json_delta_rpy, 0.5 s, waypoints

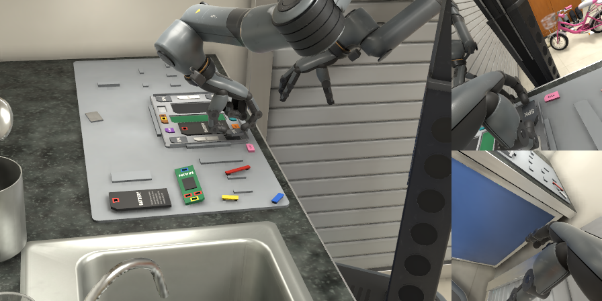R 231 -140 767, 0 0 -100, 98 17 0, 96, tips 17 -13 122, 29 106 123, 6 107 125, -18 107 121. L 298 258 842, -11 5 -99, 73 69 -4, 16, tips 17 -23 108, 26 -67 109, 6 -45 63, -14 -43 56. Camera -101 1579 1546, 26 -84 -48, -94 -32 5

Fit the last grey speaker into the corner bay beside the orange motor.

{"right": {"position": {"x": -0.3, "y": 0.3, "z": 0.1}, "thumb": {"thumb_x": 0.0, "thumb_y": 0.1, "thumb_z": 0.0}, "index": {"index_x": 0.0, "index_y": -0.1, "index_z": 0.0}, "middle": {"middle_x": 0.0, "middle_y": -0.1, "middle_z": 0.0}, "ring": {"ring_x": 0.0, "ring_y": -0.1, "ring_z": 0.0}}, "left": {"position": {"x": 0.3, "y": -3.1, "z": -7.4}, "rotation": {"roll": -0.4, "pitch": 0.6, "yaw": -3.0}, "grip": 0.01, "thumb": {"thumb_x": 0.8, "thumb_y": -3.7, "thumb_z": -1.6}, "index": {"index_x": 0.0, "index_y": 5.7, "index_z": -2.2}, "middle": {"middle_x": 0.0, "middle_y": -0.1, "middle_z": 0.0}, "ring": {"ring_x": 0.2, "ring_y": 0.4, "ring_z": 0.3}}}
